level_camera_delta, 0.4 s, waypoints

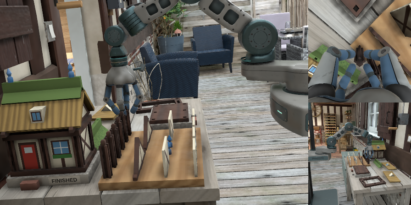R -138 340 1233, 0 100 0, -10 0 -100, 37, tips 0 -28 157, 28 0 158, 0 28 158, -28 0 158. Base. Camera 460, -2 25 97, 100 10 0

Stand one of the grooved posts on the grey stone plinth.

R500506500500500500488t500509500i491500500m500491500r509500500
